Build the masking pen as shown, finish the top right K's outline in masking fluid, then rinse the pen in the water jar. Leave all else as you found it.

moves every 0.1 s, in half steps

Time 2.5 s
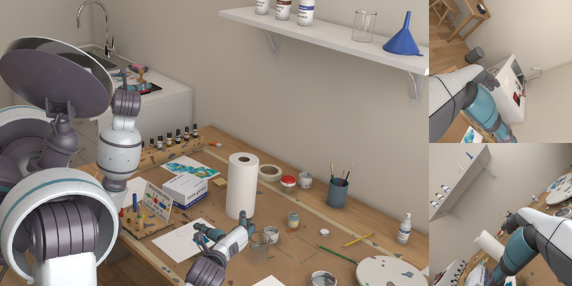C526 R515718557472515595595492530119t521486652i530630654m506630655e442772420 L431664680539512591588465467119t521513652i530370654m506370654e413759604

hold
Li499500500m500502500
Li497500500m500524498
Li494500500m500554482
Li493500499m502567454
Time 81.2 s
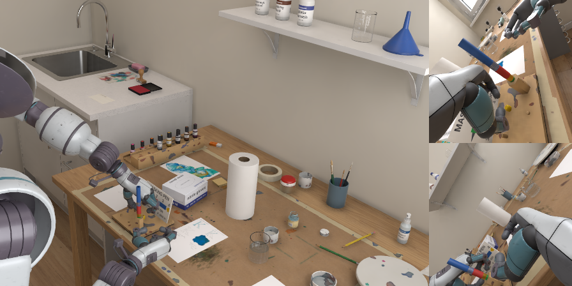C526 R460749589484504599599506516021t524529633i525587635m508555593e385777436 L448764633518596519408510537012t524465633i526418635m509446593e316662656

L500510500
L499504498
hold
hold
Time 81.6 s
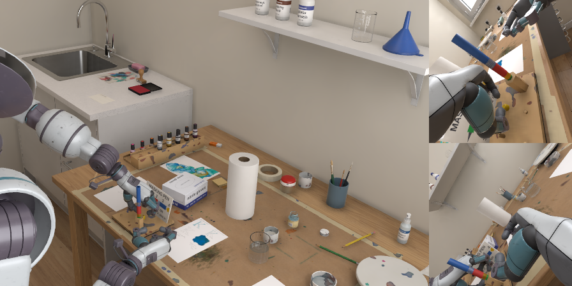C526 R460749589484504599599506516021t524529633i525587635m508555593e385777436 L448765632518596519408510537012t524465633i526418635m509446593e316663655

L499510502
L497520503e506502500
L497522503500502500500e506504500
L501516502e506506500
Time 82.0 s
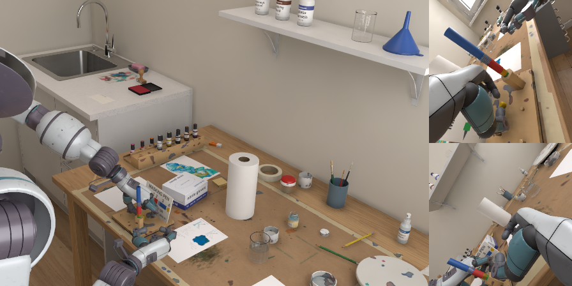C526 R460749589484504599599506516021t524529633i525587635m508555593e385777436 L448768633519596519408510538012t524465633i526418635m509446593e317664656

L501510502
L500502500
hold
hold
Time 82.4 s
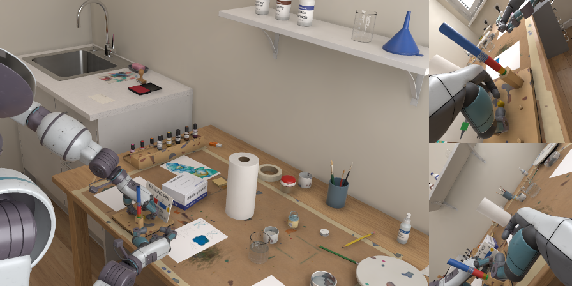C526 R460749589484503599599506516021t524529633i525587635m508555593e385777436 L448770633519596519408510538012t524465633i526418635m509446593e317664656

Li500502500
Lt500496500i501505500
Li501505500
Li501505500
Lt500498500i501505500
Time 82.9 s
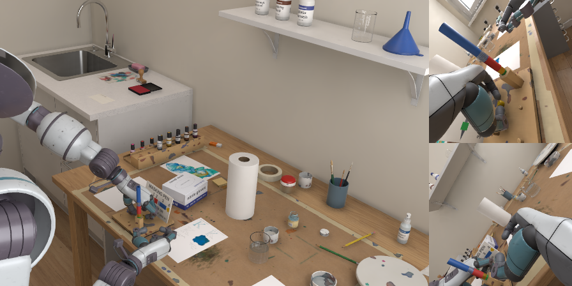C526 R460749589484503599599506516021t524529633i525587635m508555593e385777436 L448770633519596519408510538006t524462633i527423635m509446593e317664656

Li500505500
Lt499497500i500505500
Lt499496500i500505500
Lt500496500i500500499
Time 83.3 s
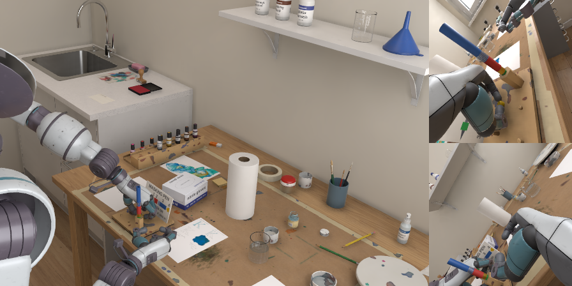C526 R460749589484503599599506516021t524529633i525587635m508555593e385777436 L448770633519596519408510538001t524459634i527429636m509446593e317664656

Lt500500499i500501499
Lt501498498i501504498m500500498
Lm500500496
Lt501497499
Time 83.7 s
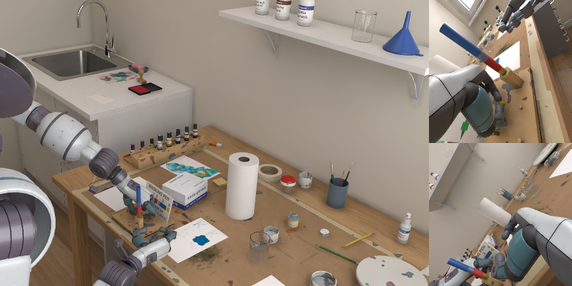C526 R460749589484503599599506516021t524529633i525587635m508555593e385777436 L448769633519596519408510538001t524459633i527429635m509446591e317664656

L500490500m500500496
L500472500m500500496
L499446498t500496499i500504499
L499424496m500500497
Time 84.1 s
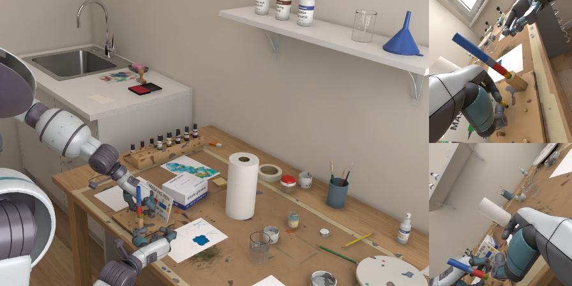C526 R461749589484503599599506516021t524529633i525587635m508555593e385777436 L448765633519596519408510538000t524458633i527430635m509446586e315661656

L500406494t500497499m500500497e481448497
L500400494m500499497e478444496
Re500500500 L500396494e480444495
L500398492t501496498i501504498m500499498e480450495
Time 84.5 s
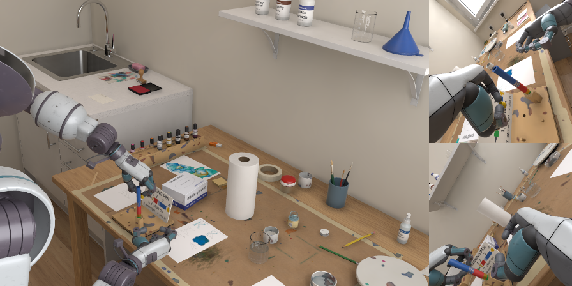C526 R460749589484503599599506516021t524529633i525587635m508555593e385776436 L448741632519596520408511538000t524458633i527430636m509445582e311649655

Re500504500 L499402488t501495498m500500498e479458493
L498404480i501505497m500500497e483458492
L496434455t500494498
L495462437m500499498
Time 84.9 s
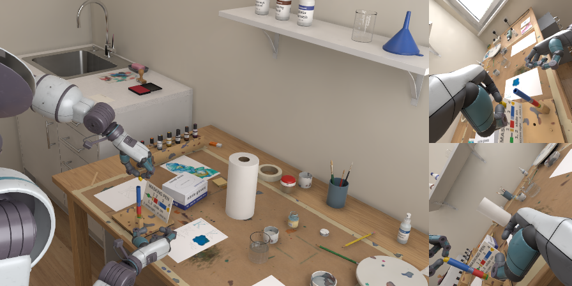C526 R460749589484503599599506516021t524529633i525587635m508555593e386777436 L447723626519596520408510538000t524458633i527430636m509445580e307641653

L496492441
L496510457t501494497
L498512478t501495497
L500506494t501497498i501503498
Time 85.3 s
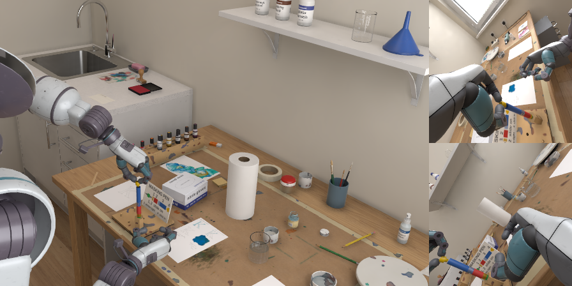C526 R461749589484503599599506516021t524529633i525587635m508555593e385777436 L446722617519596520408510538001t524458634i527430636m509444579e309642653

Lm500501502
Lm500501503
Lt500497499m500501504
L502500501
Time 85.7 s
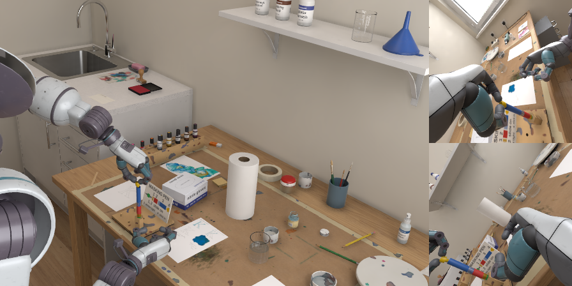C526 R460749589484503599599506516021t524529633i525587635m508555593e385777436 L446723616519596519408510538000t524458633i528430635m509445581e309642654

L507500502
L504502501
L502504501
L500506500
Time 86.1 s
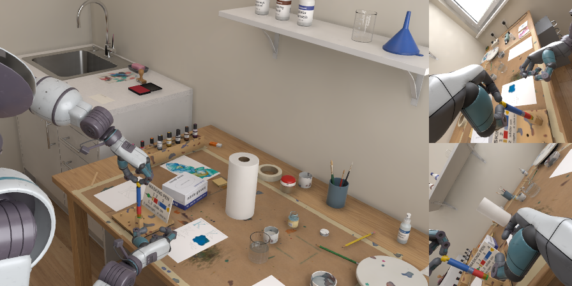C526 R461749589484503599599506516021t524529633i525587635m508555593e385777436 L447723617519596519408510538000t524459634i528431635m509445583e310642654

L500506500m500500501
L500506500i500502500
L501504502
L500502500i500502499
